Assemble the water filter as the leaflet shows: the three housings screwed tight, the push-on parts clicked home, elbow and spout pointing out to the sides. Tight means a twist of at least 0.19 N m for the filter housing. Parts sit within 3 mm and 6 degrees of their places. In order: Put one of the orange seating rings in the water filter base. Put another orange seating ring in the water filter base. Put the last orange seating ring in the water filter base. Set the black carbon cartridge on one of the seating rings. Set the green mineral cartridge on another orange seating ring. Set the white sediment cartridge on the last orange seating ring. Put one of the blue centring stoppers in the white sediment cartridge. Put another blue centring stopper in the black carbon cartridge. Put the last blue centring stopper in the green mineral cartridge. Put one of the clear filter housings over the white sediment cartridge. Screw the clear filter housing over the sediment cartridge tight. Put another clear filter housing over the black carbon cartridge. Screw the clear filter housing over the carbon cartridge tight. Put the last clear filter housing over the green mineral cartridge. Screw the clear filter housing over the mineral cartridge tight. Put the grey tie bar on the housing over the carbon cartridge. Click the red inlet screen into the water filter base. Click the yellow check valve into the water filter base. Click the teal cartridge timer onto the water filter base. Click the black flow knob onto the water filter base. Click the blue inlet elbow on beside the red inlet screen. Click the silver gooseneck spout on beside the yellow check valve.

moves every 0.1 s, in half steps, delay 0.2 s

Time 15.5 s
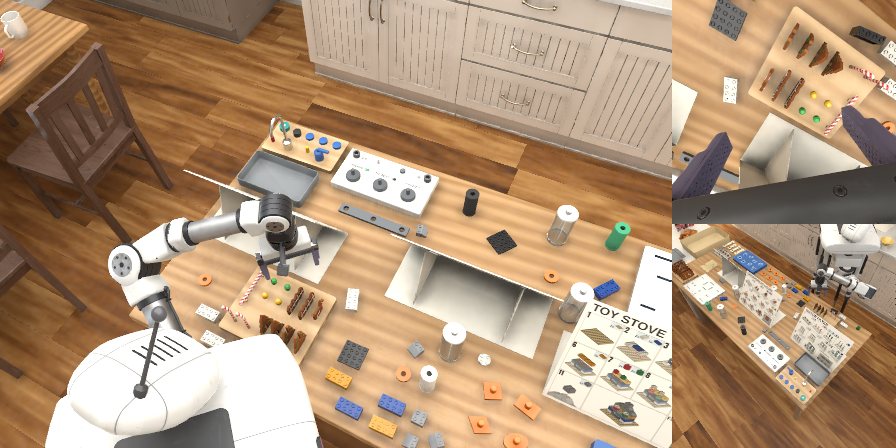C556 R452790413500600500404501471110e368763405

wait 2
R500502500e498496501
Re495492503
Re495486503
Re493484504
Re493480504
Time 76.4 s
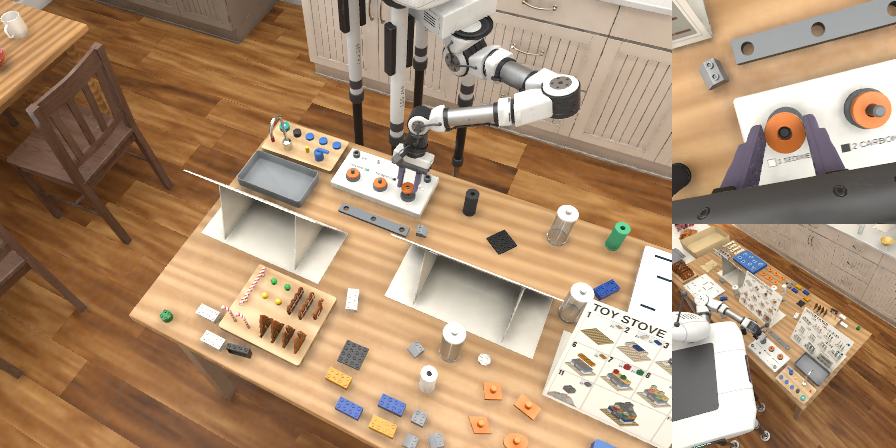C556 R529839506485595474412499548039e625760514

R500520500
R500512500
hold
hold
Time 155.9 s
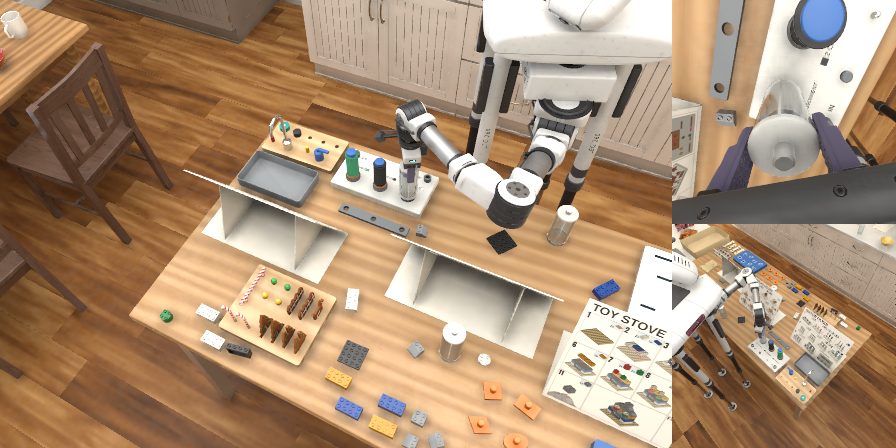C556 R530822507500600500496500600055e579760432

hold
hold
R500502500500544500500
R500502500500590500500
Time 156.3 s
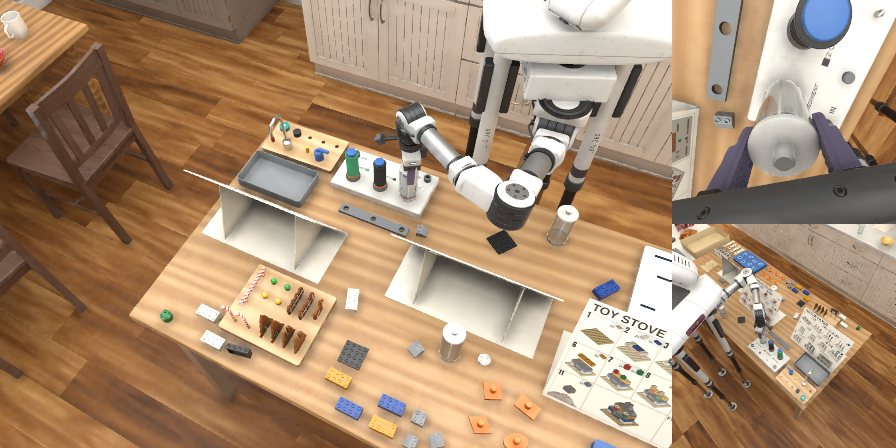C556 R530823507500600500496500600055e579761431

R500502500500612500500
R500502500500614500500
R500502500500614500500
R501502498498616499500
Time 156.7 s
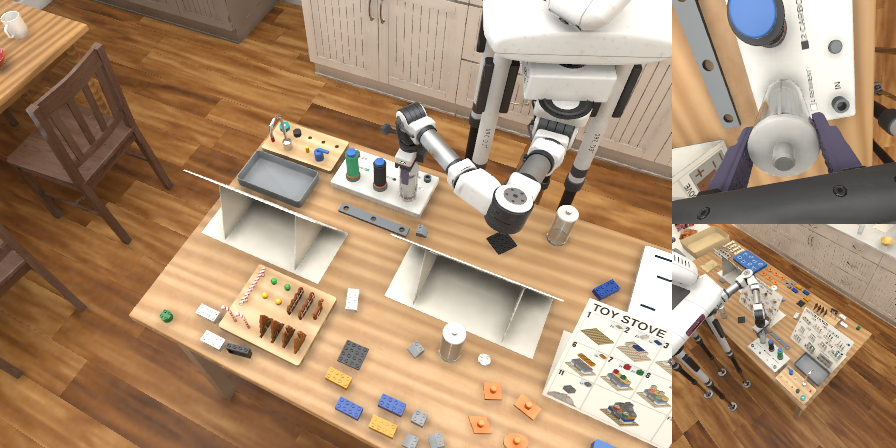C556 R530823507500600500561500579055e578765431

R498502499498614499500
R498502499499614498500e492530500
R498502499499614498500
R498502499499614498500
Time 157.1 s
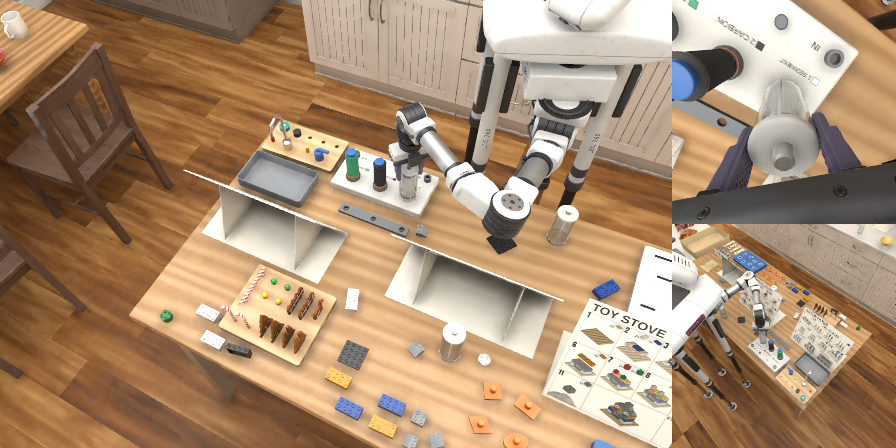C556 R530823507500600500600500509055e578770431

R498502499499614498500
R498502499499614498500
R498502499499614498500
R498502499499612498500
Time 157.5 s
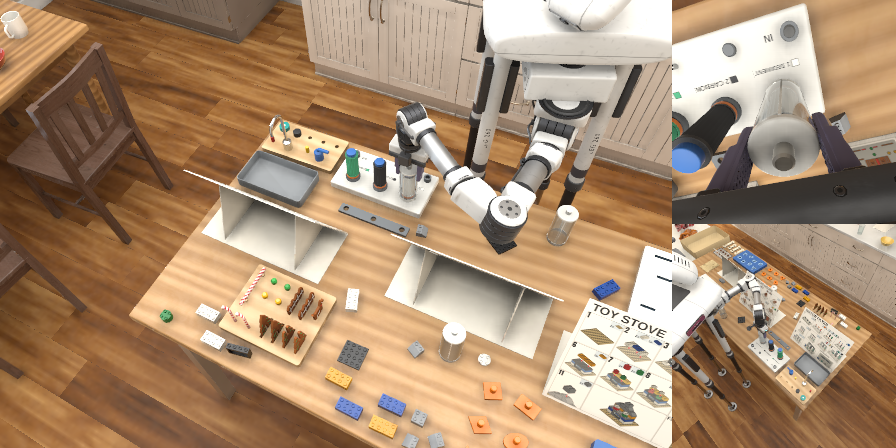C556 R530823507499600500575501434055e577775430

R498502499499612498500
R498502499496614499500
R500502500496614499500e500482500
R498502499496614499500
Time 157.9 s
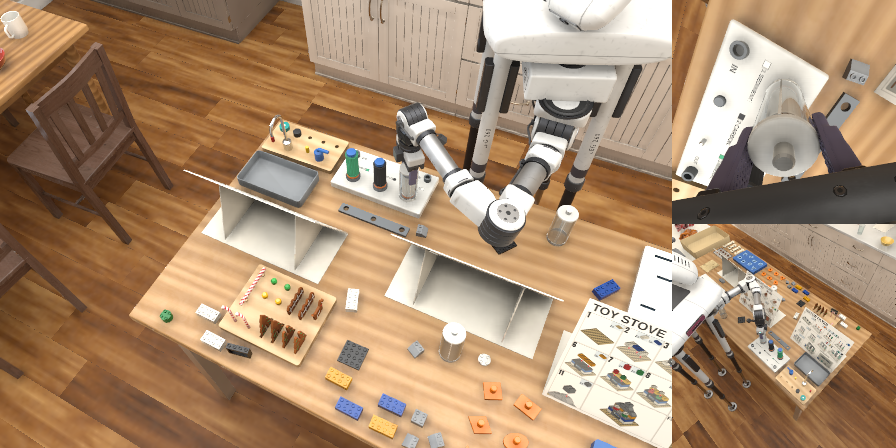C556 R530823507499600500504500400055e577778430

R500502500496614499500
R500502500496606499500
R500502500496568499500
hold
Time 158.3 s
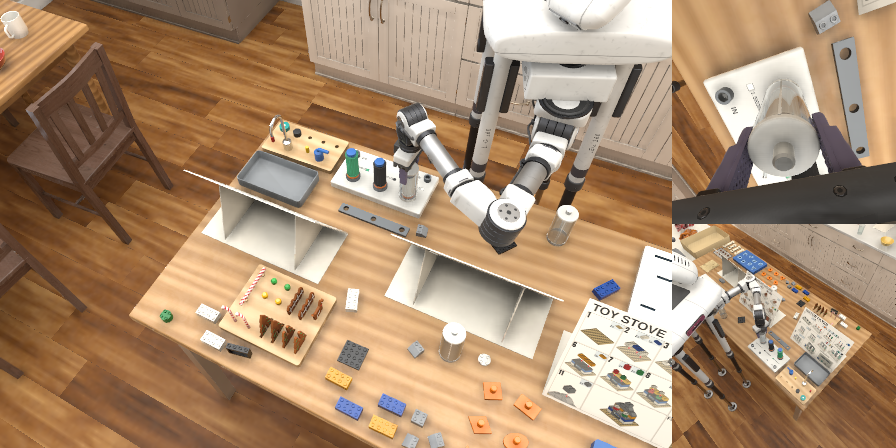C556 R530824507499600501432500427055e577777430

R498502499498506501500
hold
R498502499498500501500
R498502499498498501510
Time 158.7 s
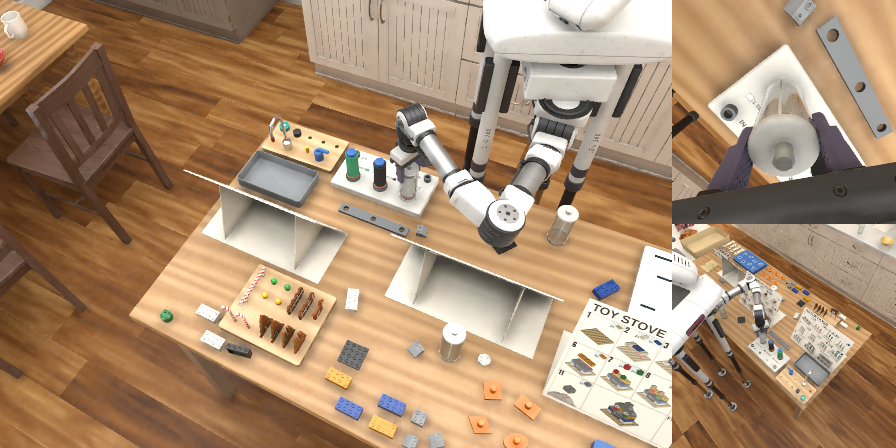C556 R530824507499600501423500436055e577778430

hold
R499500498498496501500
hold
R500500500498490499500
R500500500500454500500
R500500500500412500500
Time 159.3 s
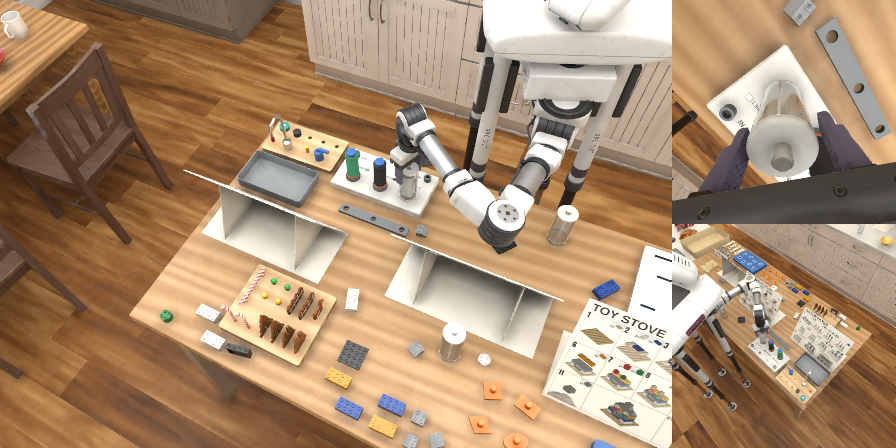C556 R530824507499600500424499435065e576777431

R501500498499390502500
R501500498499386502500
R500500500500386500500
R500500500500386500500
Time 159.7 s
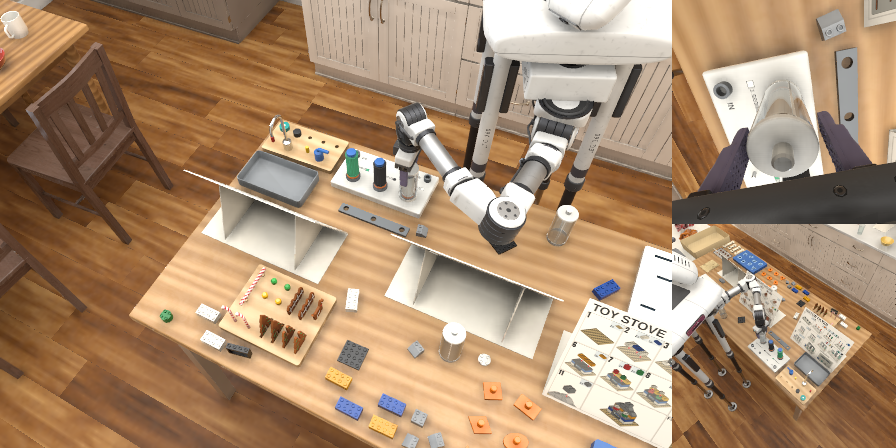C556 R530824507499600499476499403065e577773430

R500500500500388500500
R501500498499388502500e504486499
R501500498499386502500
R502500501502386501500
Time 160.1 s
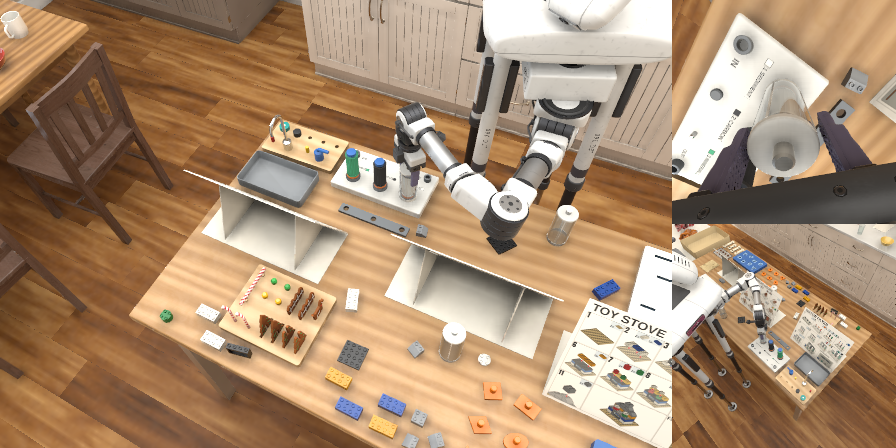C556 R530824507500600499553499415065e578769431

R502498501502386501500
R501500498499386502500
R500500500499388502500
R502500501500388500500
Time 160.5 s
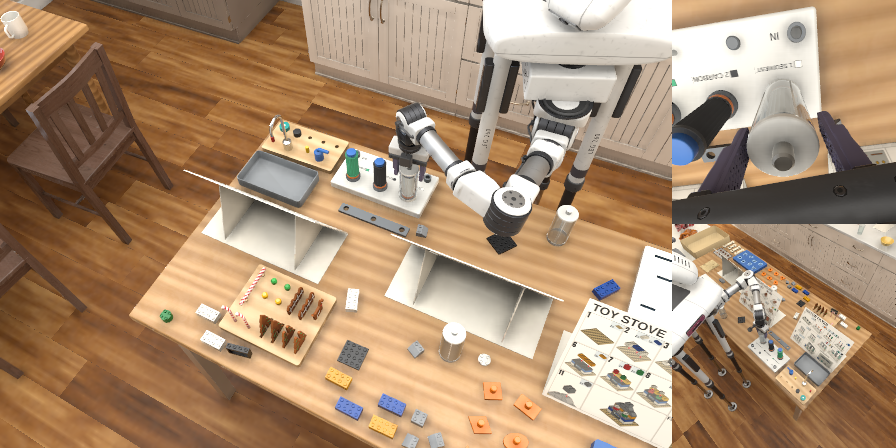C556 R530824507500600499598500481065e579764431

R502500501500386500500e503480503
R500500500499386502500
R500500500501386502500
R500500500501386502500
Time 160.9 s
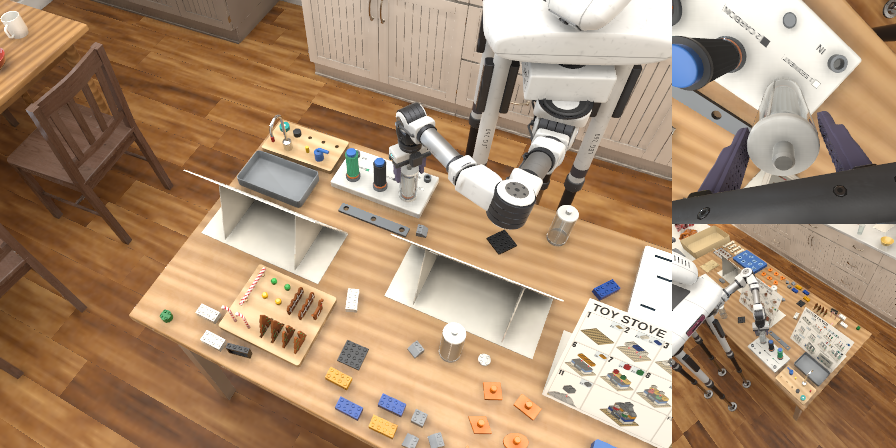C556 R530824507500600499582500558065e579759432

R499500502500388500500
R499500502500388500500
R499498502500386500500e501492502
R500500500499386502500e501508496
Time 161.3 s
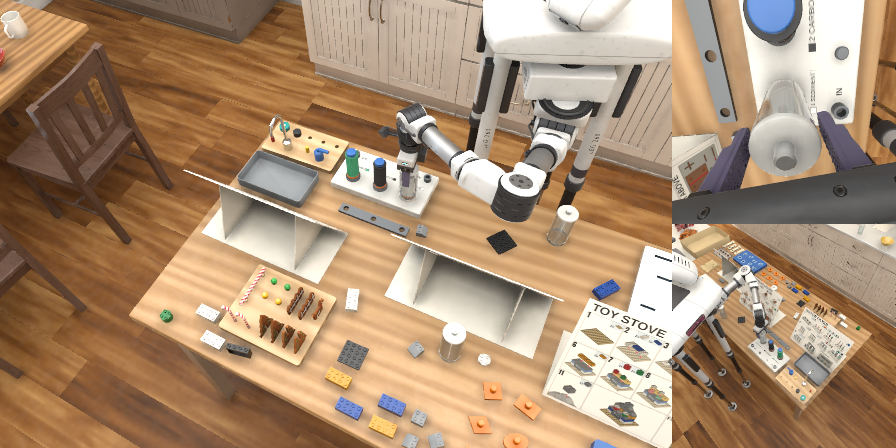C556 R530824507500600500515500599065e581752433

R500500500499388502500
R499500502499394502481e499508496
R499500502500430500500e496522493
R500500500500470500500
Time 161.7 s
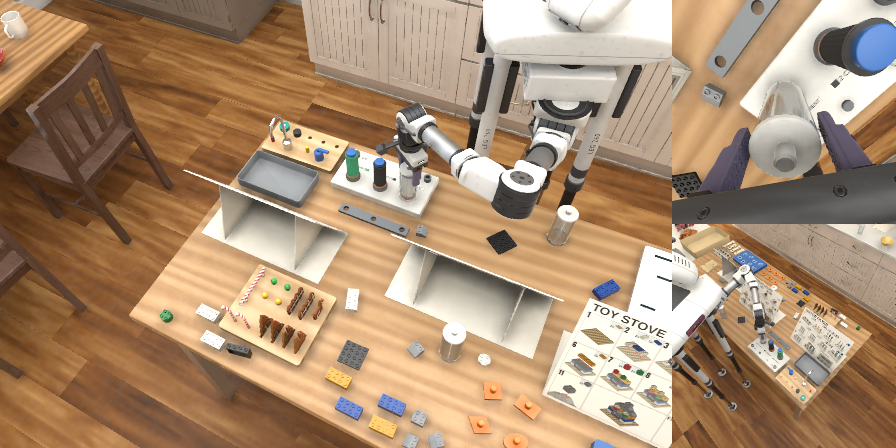C556 R530824507500600500447500585065e581752433

hold
R500500500500506500500
R501500498500544500500
R501500498500586500500
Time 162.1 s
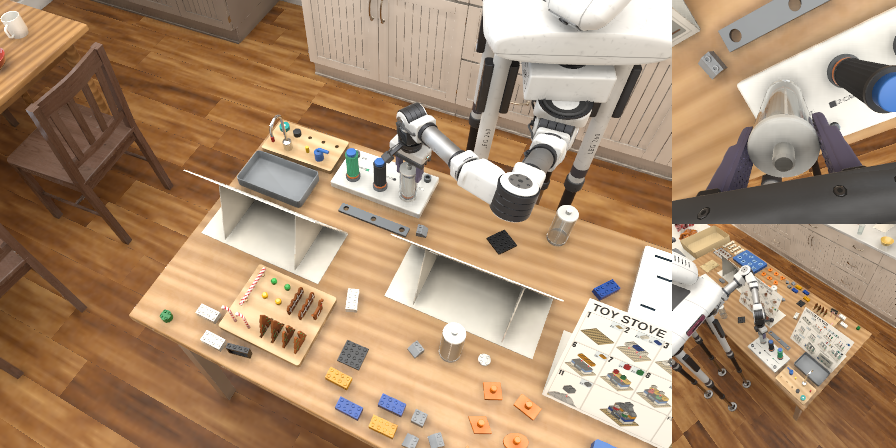C556 R530824507499600500423499564055e581755432

R501500498501610498500
R501500498501616498500
R501500498499616498500
R501500498499616498500
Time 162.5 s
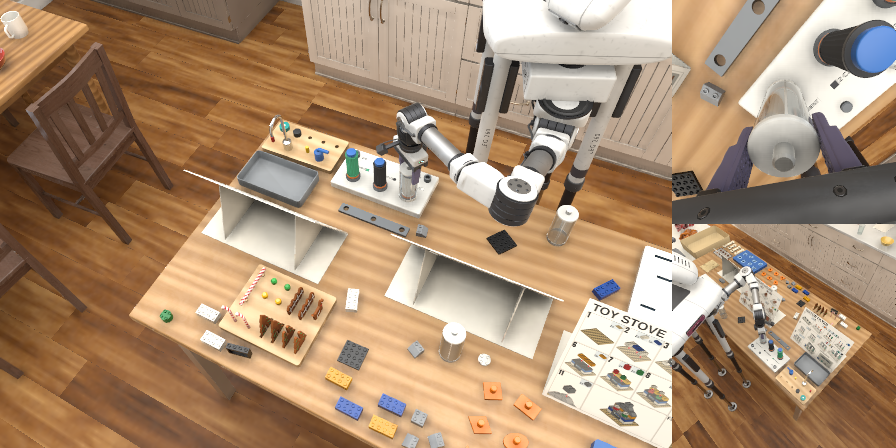C556 R530824507499600500473499596055e580760431

R501500498499616498500e493532496
R501500498499616498500
R501500496499614498500
R501500496499614498500
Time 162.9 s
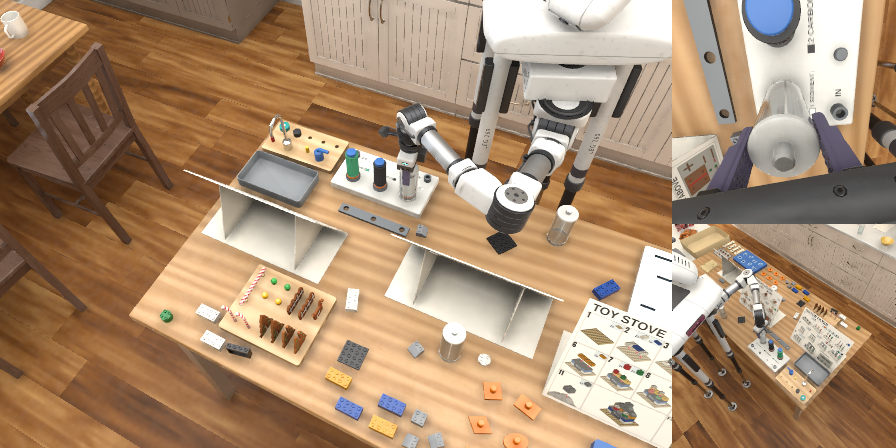C556 R530824507499600500552500585055e579766430

R501500498498616499500
R501500498498616499500
R499500498498616499500
R499500498498614499500
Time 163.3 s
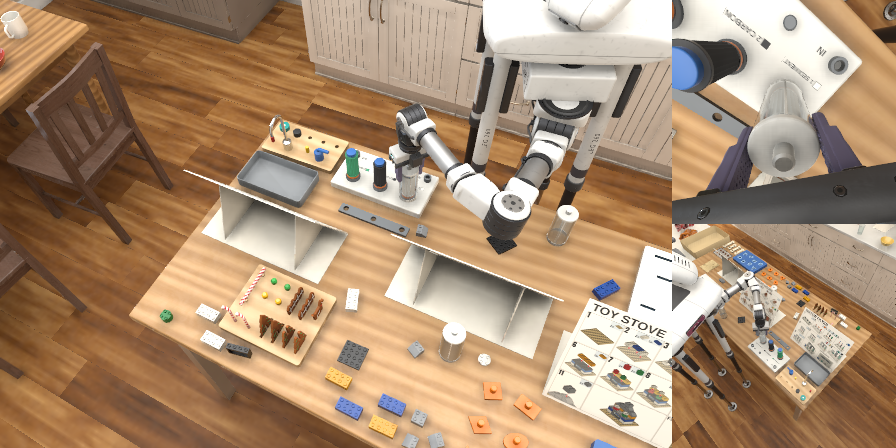C556 R530824507499600500598500519055e578771430

R499500498498614499500
R499500498498616499500e493520504
R499500498498616499500
R499500498498614499500
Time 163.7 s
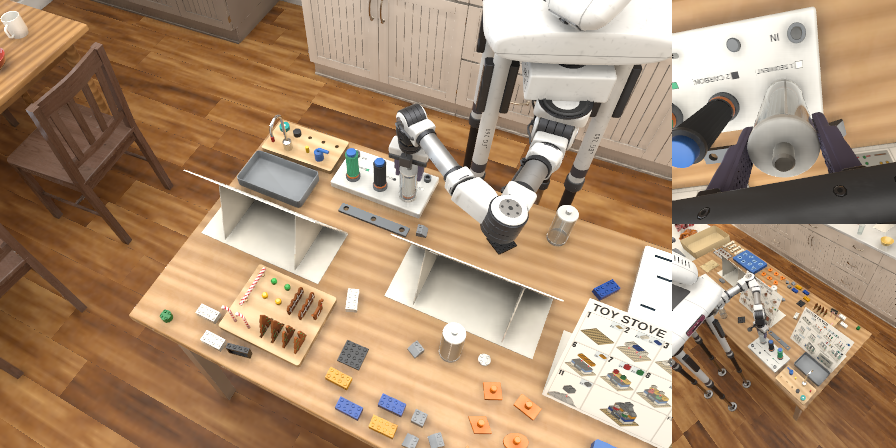C556 R530824507499600500581501442055e577775430

R499500498498614499500
R499500498498616499500
R500500500498616499500e497490503
R500500500498616501500e502474501
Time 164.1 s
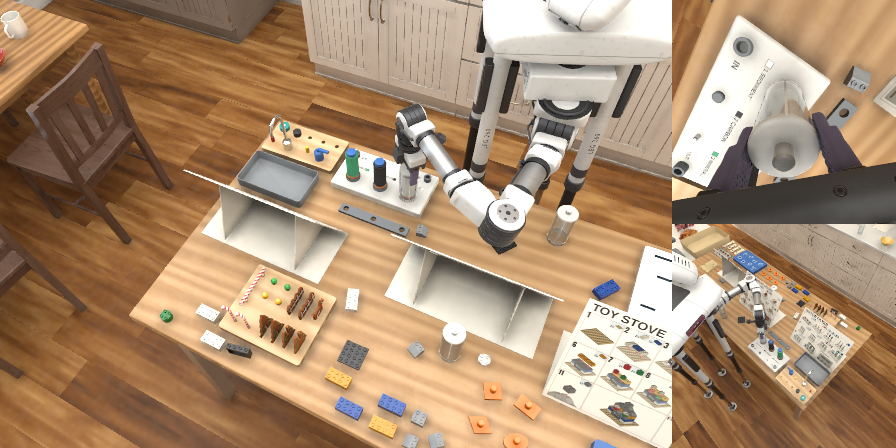C556 R530824507499600500513500401055e577778430

R500500500498614501500
R500500500498608501500
R501500498498570501500
R500500500498528501500
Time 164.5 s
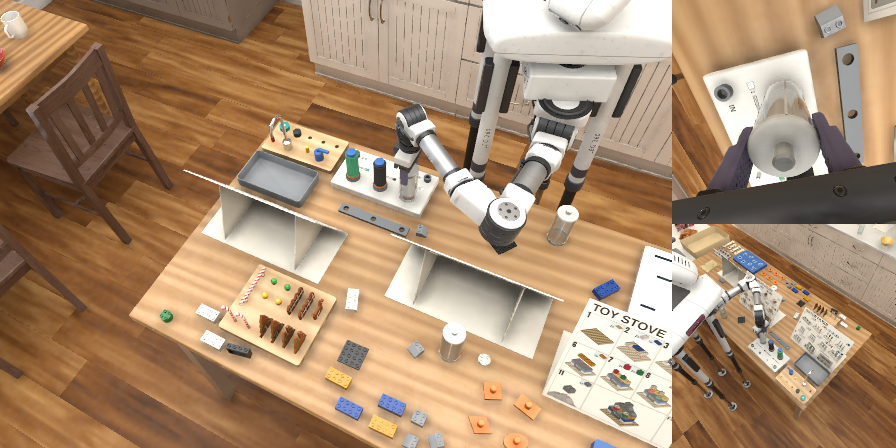C556 R530824507499600500436500423055e577777430

hold
hold
R499500498498498501510
hold
hold
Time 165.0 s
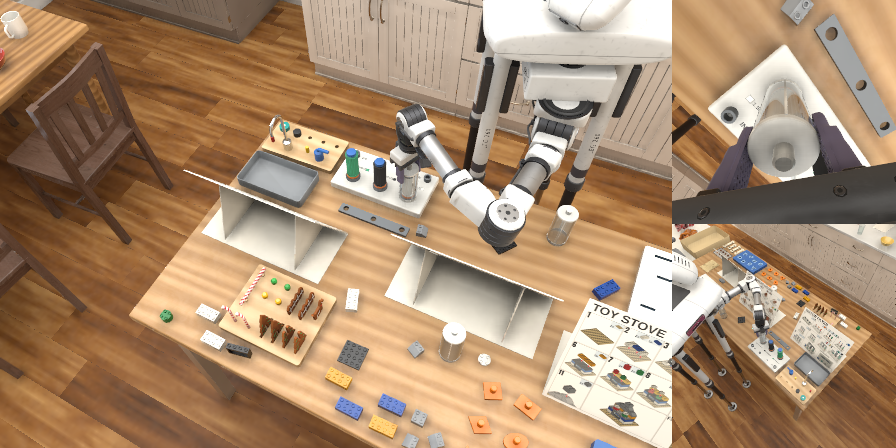C556 R530824507499600500421500438055e577777430

R499500498498490501500
R500500500498452501500
R500500500499412502500
R500500500500390500500
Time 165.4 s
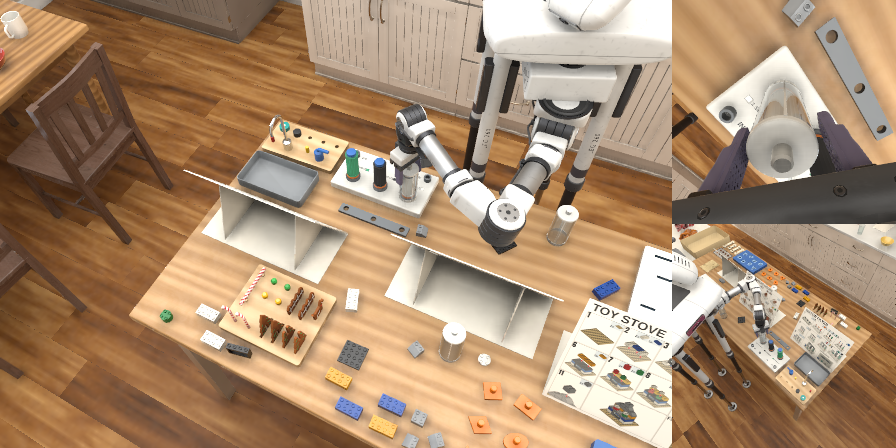C556 R530824507499600499431499428065e577776430

R500500500500386500500e502484499
R500500500500386500500
R501500498499386502500
R501498498499386502500
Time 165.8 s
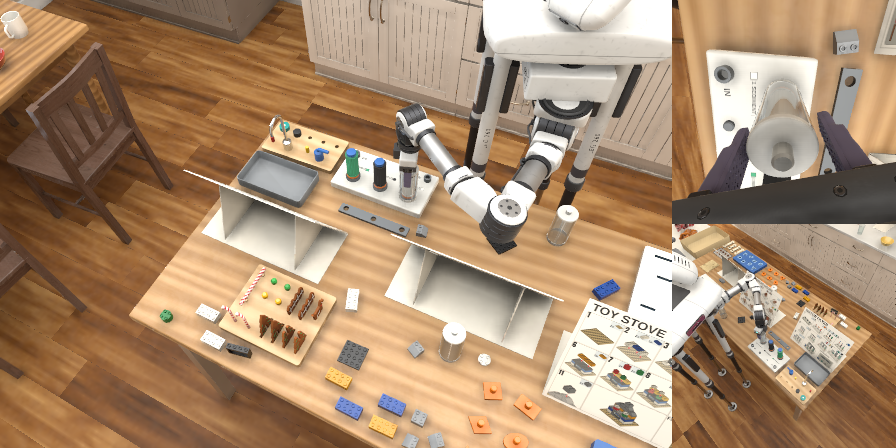C556 R530824507499600499503499400065e577772431

R501500498500386500500e505486497
R500500500502386501500
R500500500501386502500
R502500501499386502500
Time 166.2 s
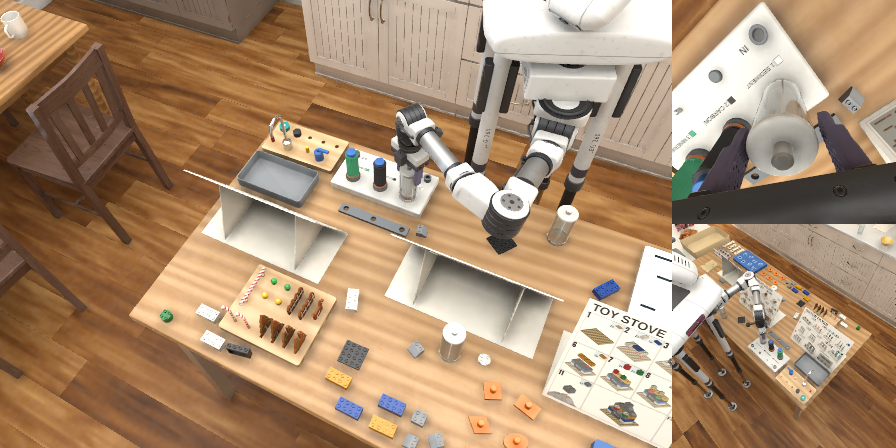C556 R530824506500600499568499426065e578769431

R502500501500386500500
R502500501500386500500
R501498498500386500500e506478502
R500500500499386502500
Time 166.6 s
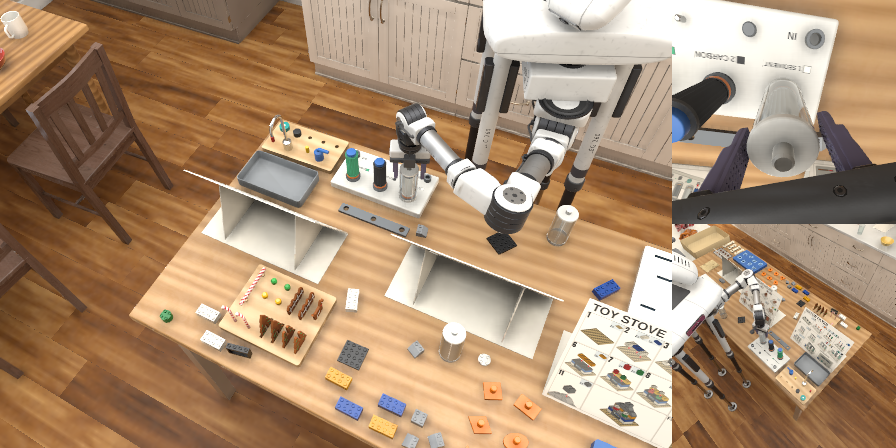C556 R530824507500600499600500499065e578764431

R500500500501386502500
R501500502501386502500
R502500501500386500500
R500500500500386500500e504474507
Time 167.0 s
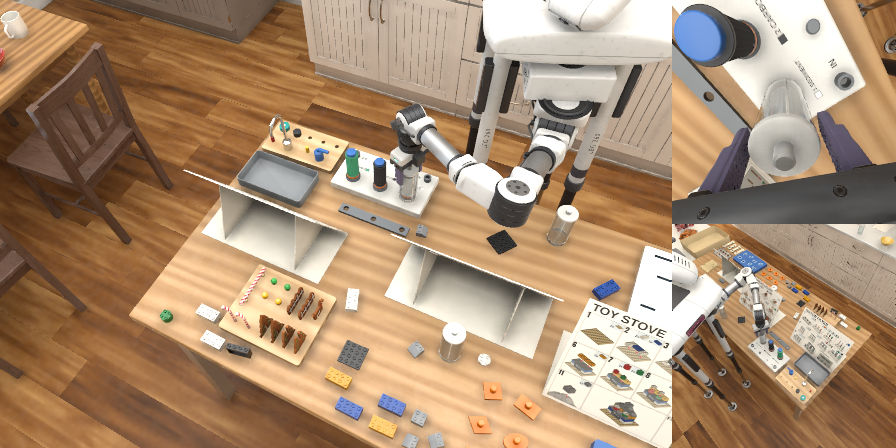C556 R530824507500600500562500579065e580757432

R498500501499386502500
R499500502499386502500e502494501
R501500502500386500500e499508496
R500500500502386501500
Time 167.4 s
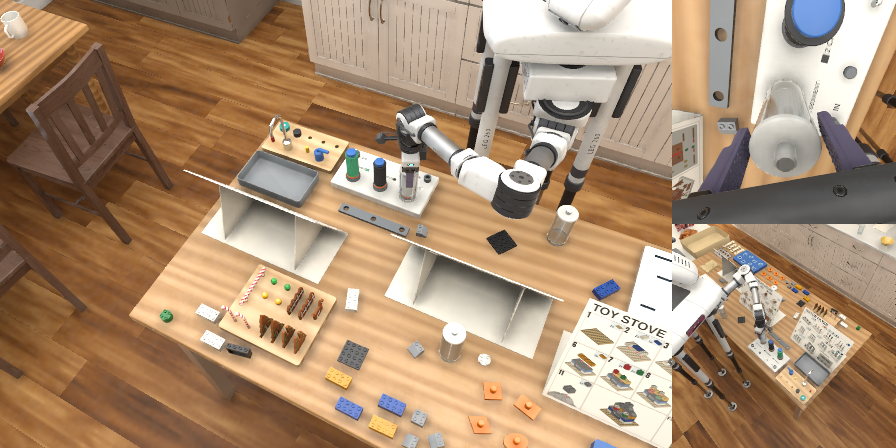C556 R530824507500600500495500600065e581753433

R498498499499394502481e502492501
R500500500499430502500
R499500502500470500500
hold
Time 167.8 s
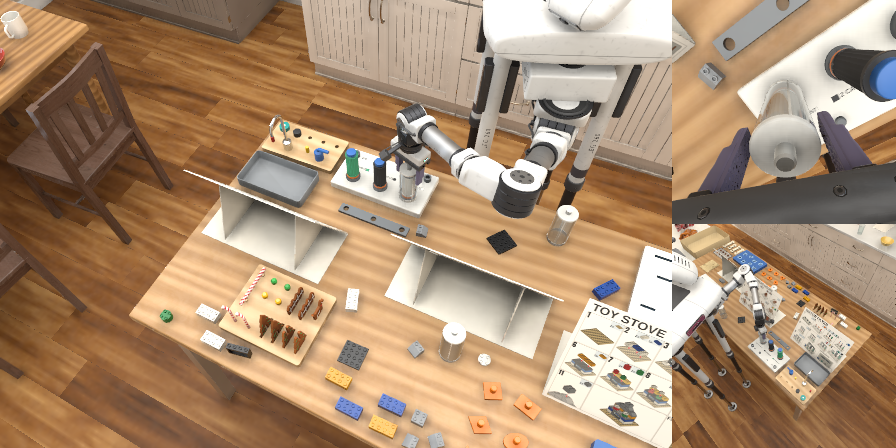C556 R530824507499600500425499566065e581753433

R500500500500506500500
R501500498500544500500
R501500498501586498500
R501500498501610498500
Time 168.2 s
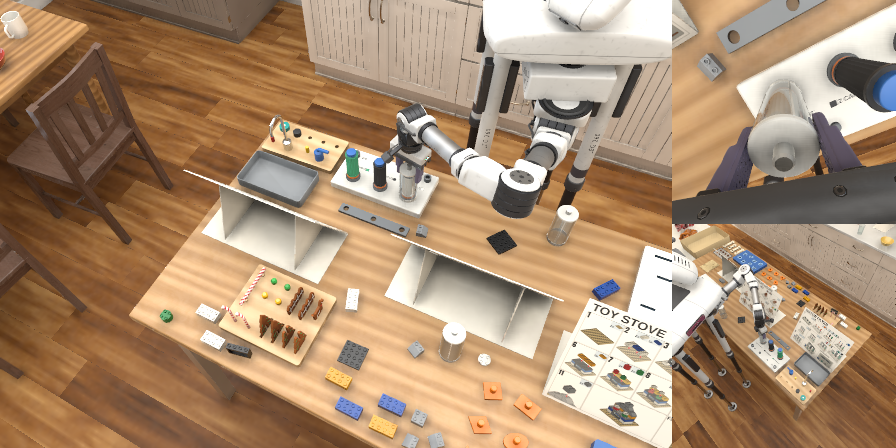C556 R530824507499600500426499567055e581753433

R501500498499616498500e492538491
R501500498499616498500
R501500498499614498500
R501500498499614498500
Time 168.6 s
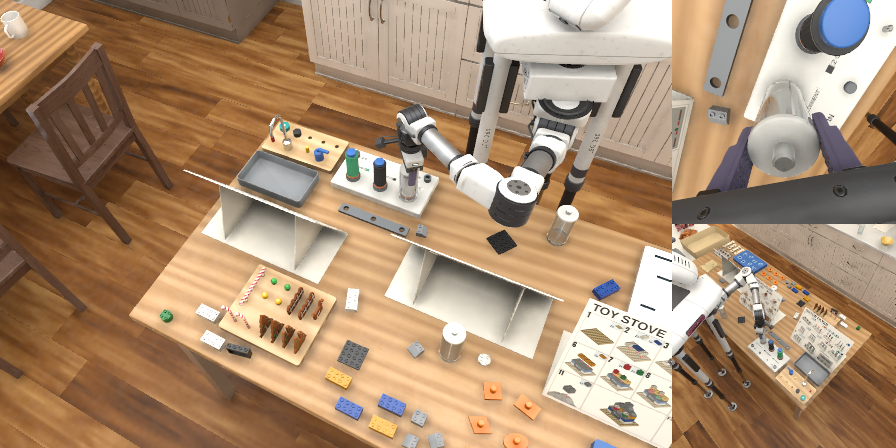C556 R530824507499600501494499600055e580759432

R501500498499616498500
R501500496498616499500
R501500496498616499500
R501500498498616499500
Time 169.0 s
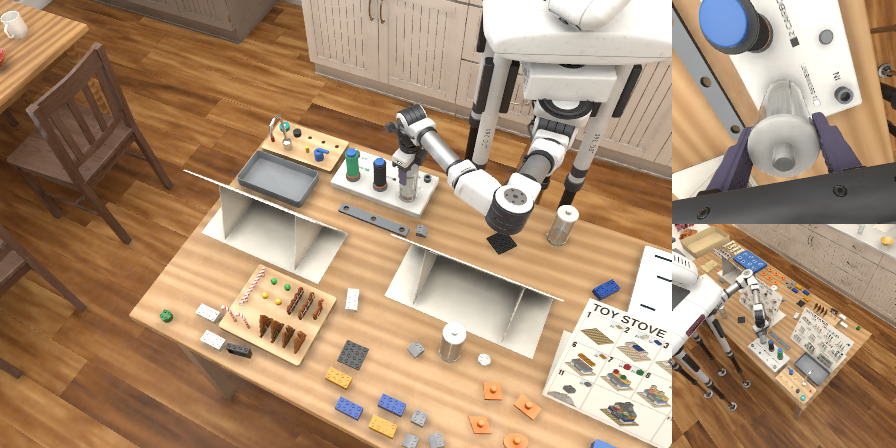C556 R530824507500600500569500572055e579765431

R501500498498616499500
R499500498498614499500
R499500498498614499500
R499500498498614499500e493524502
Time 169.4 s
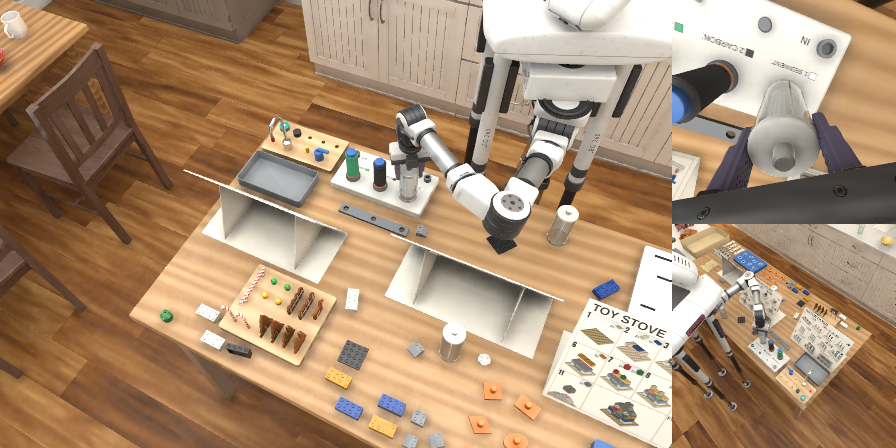C556 R530825507500600500599500488055e578770430

R499500498498616499500
R499500498498616499500
R499500498498616499500
R499500498498614499500
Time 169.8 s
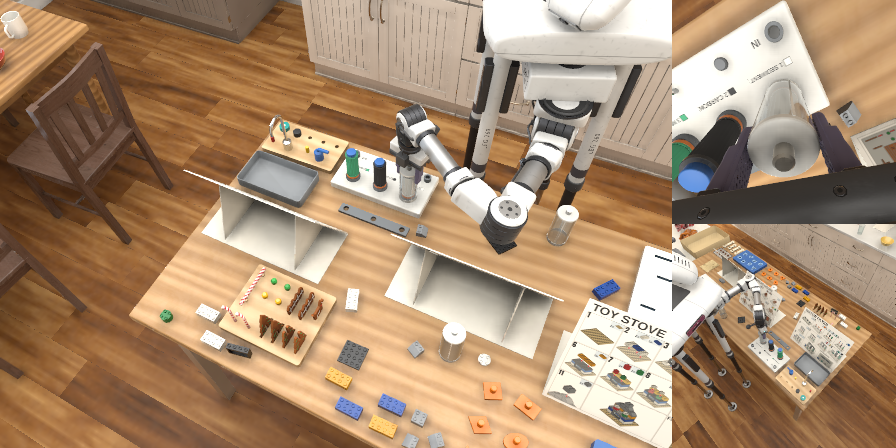C556 R530825507499600500567501426055e577774430

R499500498498614499500
R500500500498616499500
R500500500498616499500
R500500500498616499500
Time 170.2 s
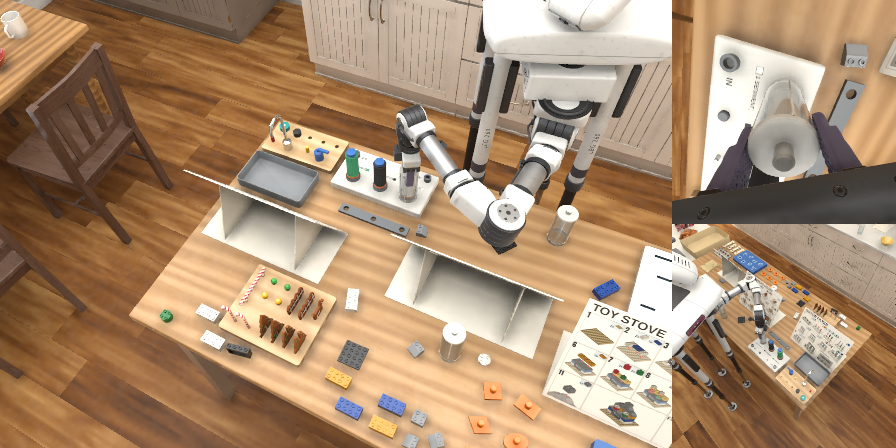C556 R530825507499600500481500402055e577778430

R500500500498608499500
R500500500498570499500
hold
hold
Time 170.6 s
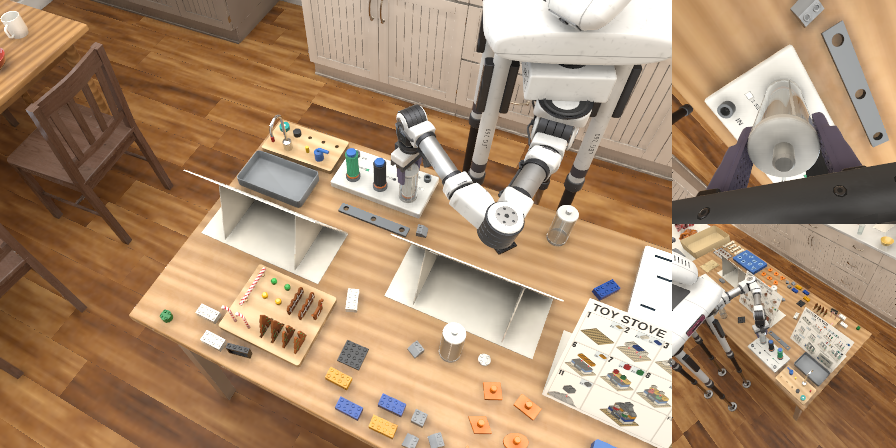C556 R530825507499600501424500435055e577780430

hold
R501500498498500501510
R501498498498498501500
hold
R498498499498490501500e495504503
R498498499498454501500
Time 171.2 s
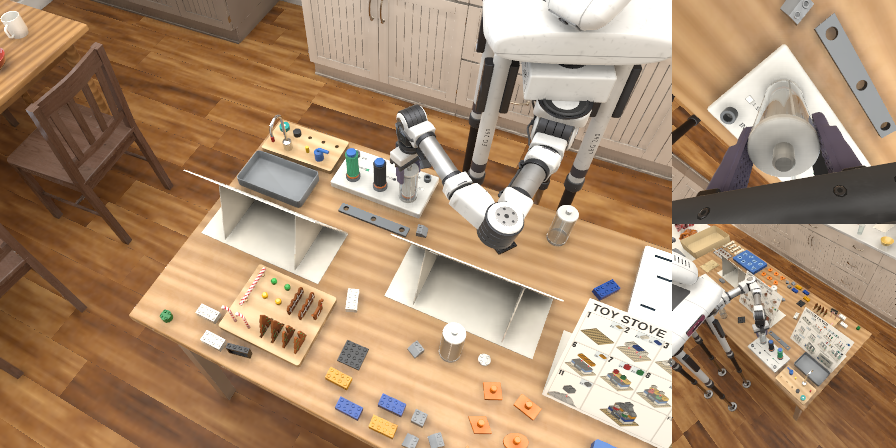C556 R530825507499600501421500438055e577780430

R500500500498414499500
R501502498500394500500
R501500498499390502500
R501500498499388502500
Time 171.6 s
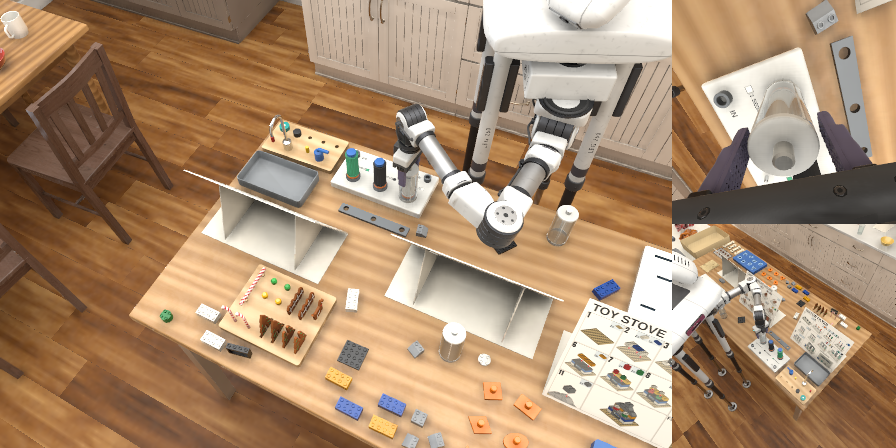C556 R530825507499600499461499408065e576778431

R500500500500388500500
R500500500500388500500e499490502
R500500500500390500500
R501500498499390502500
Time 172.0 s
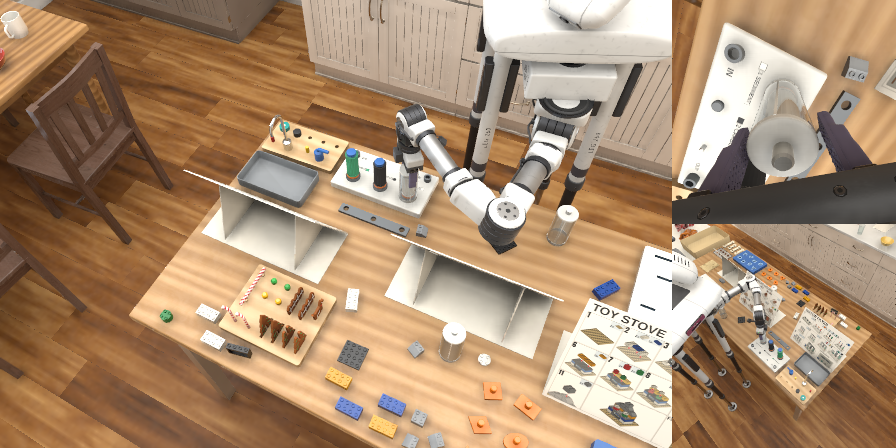C556 R530825507499600499529499404065e577775430

R501498498499388502500
R502500501500388500500
R500500500502390501500e504488499
R500500500501390502500
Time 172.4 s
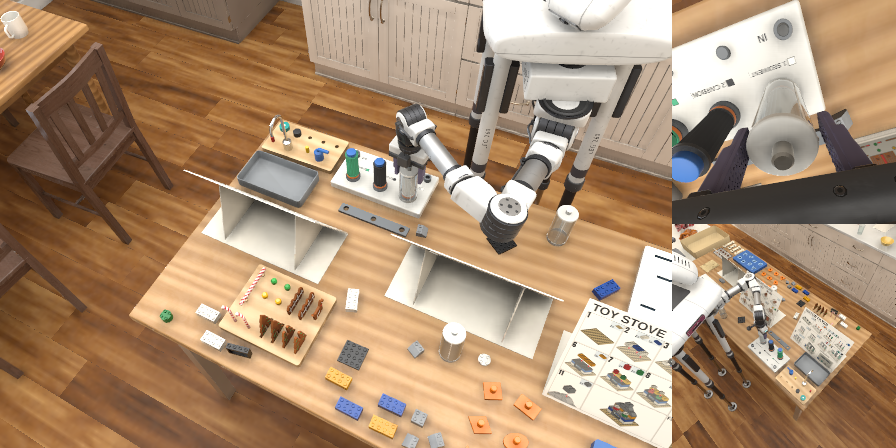C556 R530825507500600499593499463065e577771431

R502500501499388502500
R502500501500388500500
R502500501500390500500e504484499
R500500500499390502500
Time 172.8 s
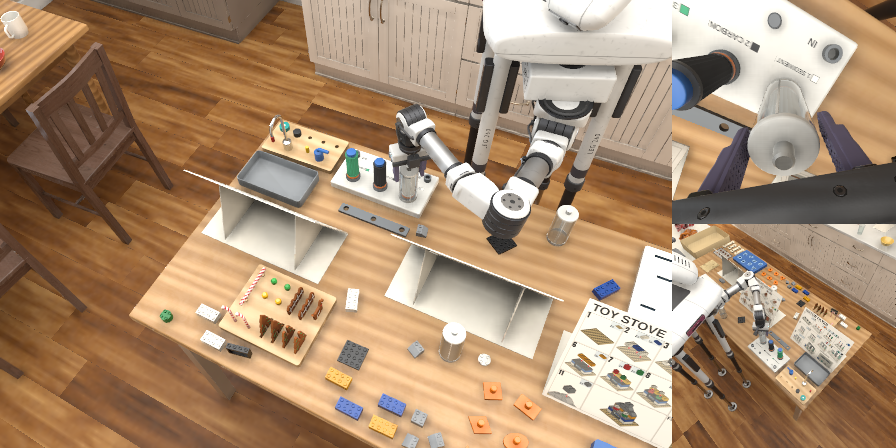C556 R530825507500600499592500540065e578767431

R500500500499390502500
R500500500499388502500
R500500500502388501500
R499500502502388501500e505478504
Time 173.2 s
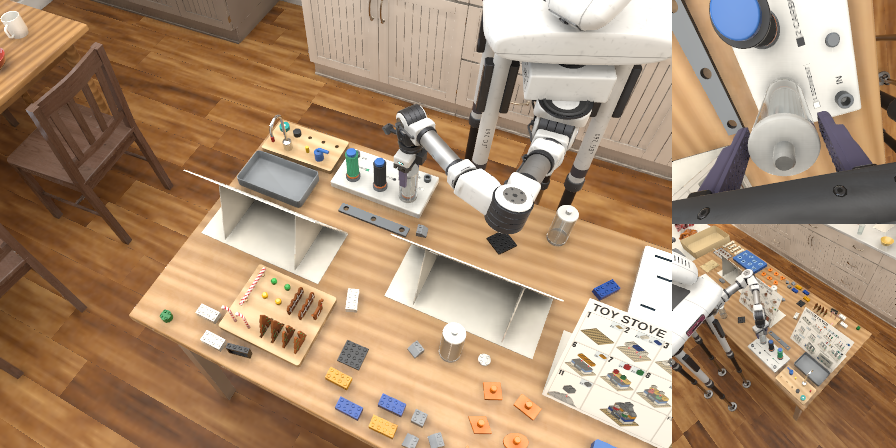C556 R530825507500600499545500589065e579764431

R499498502500390500500
R499498502499390502500
R500500500499390502500e505474506
R500500500500388500500
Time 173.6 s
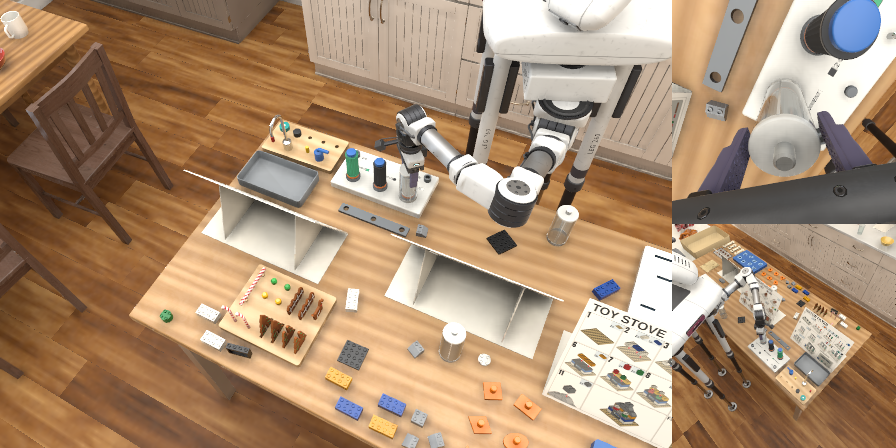C556 R530825507500600500458500591065e580757432

R498500499500388500500
R498500501499390502500e498490506
R499500502500396500481e497512497
R500500500502432501500
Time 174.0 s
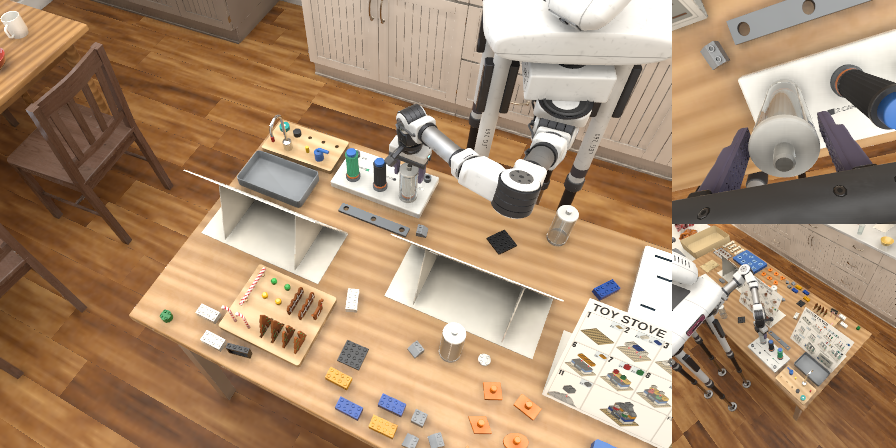C556 R530825507499600500406499534065e581752433

R501500498500472500500
R500500500500494500500
R500500500500504500500
R500500500500542500500
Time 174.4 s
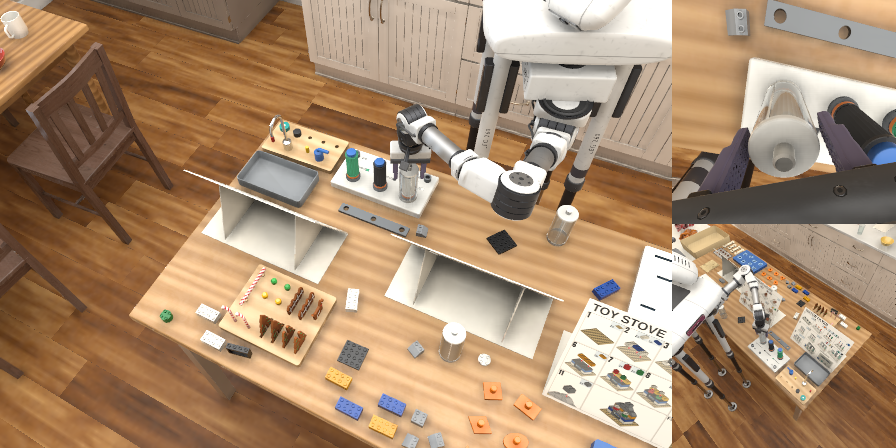C556 R530825507499600500400499504059e581754433

R500502500500584500500
R502502501500608500500
R502502501501612498500
R502502501499612498500e491534495
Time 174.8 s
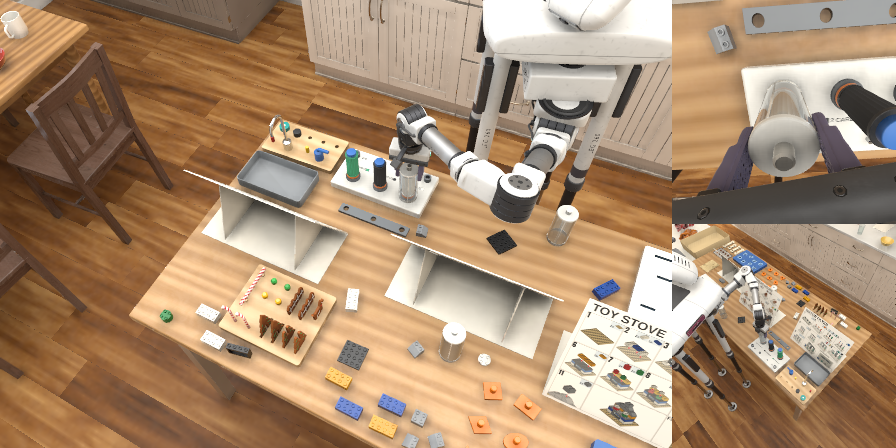C556 R530825507499600500409499541055e580756432

R502502499499612498500
R502502499499612498500
R502502499499612498500
R502502499499612498500
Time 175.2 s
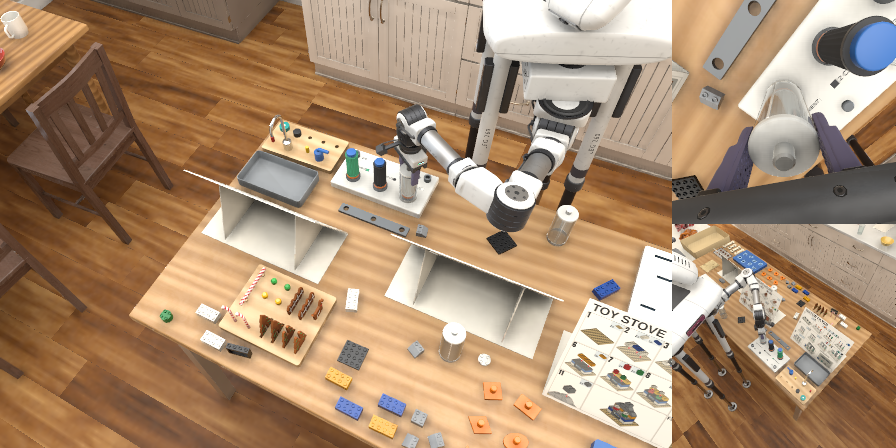C556 R530825507499600501476499597055e579763431

R502504499499612498500
R501504496499612498500
R501504496498612499500
R501504496498612499500
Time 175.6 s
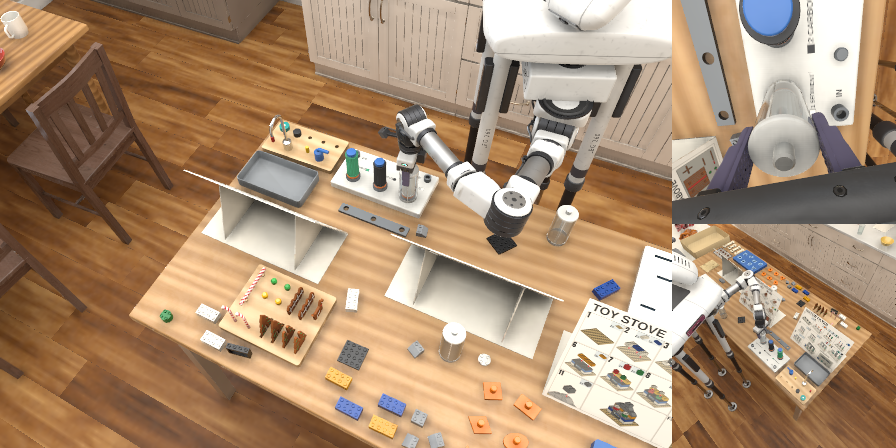C556 R530825507500600501544500590055e579767430

R501504496498612499500e493526502
R501504496498612499500
R501504496498612499500
R499504496498612499500
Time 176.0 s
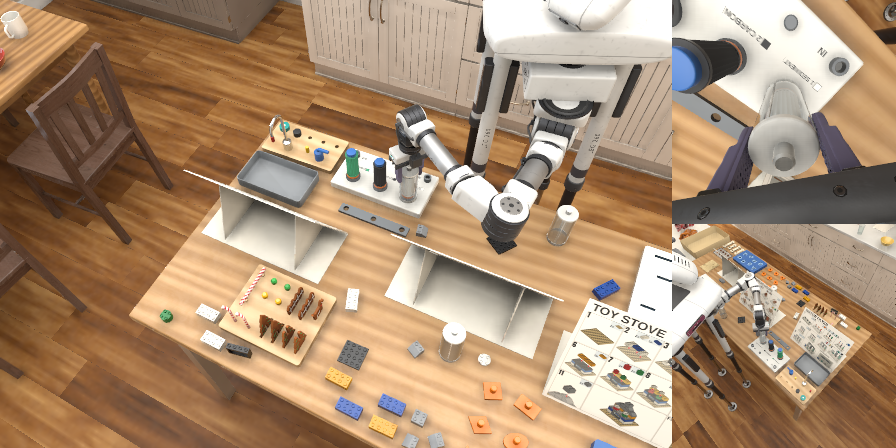C556 R530825507500600500598500522055e578773430

R499504498498612499500
R499506498498612499500
R499506498498612499500
R499506498498612499500
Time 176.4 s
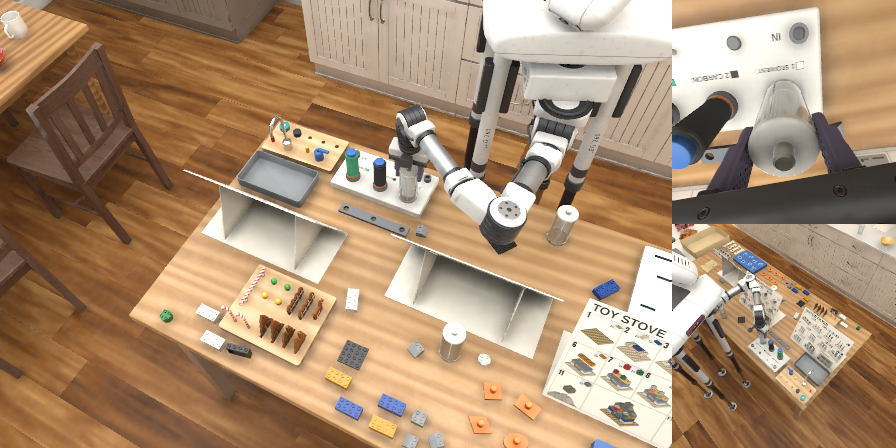C556 R530825507499600500589500453055e577775430

R499506498498608499500
R499506498498586499500e494514505
R499506498498562499500
R499506498498550499500
